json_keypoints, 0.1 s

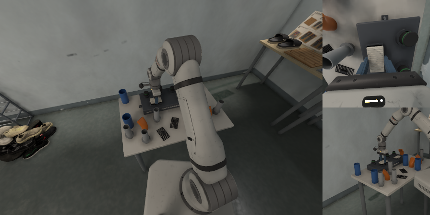R 587 232 91, -1 0 -100, 94 33 0, 43. Base. Camera -1 155 753, 62 4 -79, 6 -100 0
{"arm": {"points": [587.3, 231.1, 211.2, 557.1, 221.2, 91.3, 616.3, 241.8, 91.0]}, "base": [0.0, 0.0, 0.000]}

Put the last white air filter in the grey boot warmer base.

{"arm": {"points": [587.5, 231.1, 205.9, 562.0, 222.7, 86.0, 611.7, 240.4, 85.8]}, "base": [0.1, 0.0, 0.000]}
